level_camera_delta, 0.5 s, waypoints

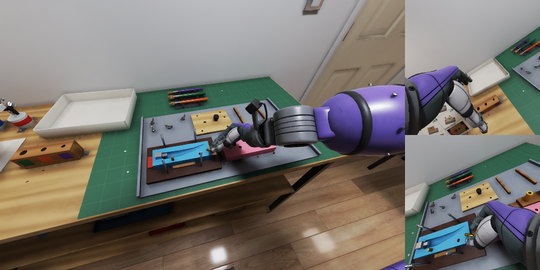R 38 354 274, -75 65 -13, 16 37 91, 10, tips 15 30 124, 15 65 126, 6 44 75, -10 40 66. L -433 96 202, 0 100 0, 24 0 -97, 96, tips 15 12 123, 21 -106 124, 4 -106 125, -13 -107 122. Base. Head -14 48. Camera 424, 0 74 67, 100 0 0

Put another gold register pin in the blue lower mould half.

R500513495500503500499t500500500i500500500m500500499r500500500 L500500500 B500500500
